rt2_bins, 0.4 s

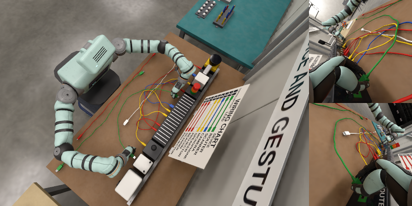R 640 -262 58, 21 0 -98, -8 100 -2, 13, tips 14 26 104, 17 52 105, 3 51 105. L 644 204 60, 14 -3 -99, 4 100 -3, 13, tips 13 -26 104, 18 -52 105, 3 -52 105. Base. Camera 746 -273 1025, -17 33 -93, 82 58 6

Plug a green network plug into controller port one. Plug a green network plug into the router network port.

0 130 127 124 127 127 130 255 127 127 128 128 128 128 128 128 128 130 128 124 127 128 127 254 128 128 128 128 128 128 128 128 128 128 128 128
